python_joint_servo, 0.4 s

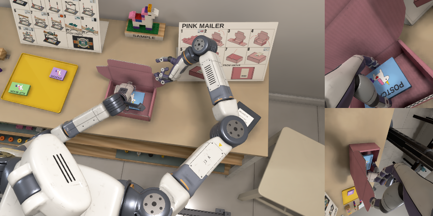R joints 74 34 -72 64 122 -92 159, 605 -111 261, 15 92 -37, -76 -14 -64, 40, tips 15 19 124, 23 74 125, 6 74 125, -10 40 66, -22 39 59. L joints 25 9 -49 99 -5 -84 51, 525 8 57, 2 0 -100, -100 -3 -2, 82, tips 15 1 125, 24 -95 126, 7 -95 125, -10 -42 56, -22 -42 51. Torso joints 753. Base. Camera 48 -254 1330, 34 8 -94, 23 -97 0
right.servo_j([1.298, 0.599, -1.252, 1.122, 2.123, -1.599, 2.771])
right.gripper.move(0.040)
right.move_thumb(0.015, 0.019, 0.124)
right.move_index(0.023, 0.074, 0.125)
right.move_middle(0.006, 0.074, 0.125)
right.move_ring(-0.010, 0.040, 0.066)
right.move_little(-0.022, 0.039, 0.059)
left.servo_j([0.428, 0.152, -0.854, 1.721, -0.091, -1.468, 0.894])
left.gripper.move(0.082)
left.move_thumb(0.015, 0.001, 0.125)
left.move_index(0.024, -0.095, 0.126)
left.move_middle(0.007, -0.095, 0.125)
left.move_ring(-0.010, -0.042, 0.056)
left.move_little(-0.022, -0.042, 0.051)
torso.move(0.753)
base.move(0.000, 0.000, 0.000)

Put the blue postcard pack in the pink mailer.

right.move_index(0.024, 0.074, 0.125)
right.move_little(-0.021, 0.039, 0.059)
left.servo_j([0.398, 0.157, -0.876, 1.636, -0.120, -1.361, 0.931])
left.gripper.move(0.067)
left.move_thumb(0.016, -0.019, 0.125)
left.move_index(0.023, -0.086, 0.126)
left.move_middle(0.007, -0.086, 0.125)
left.move_ring(-0.011, -0.042, 0.056)
left.move_little(-0.021, -0.042, 0.051)
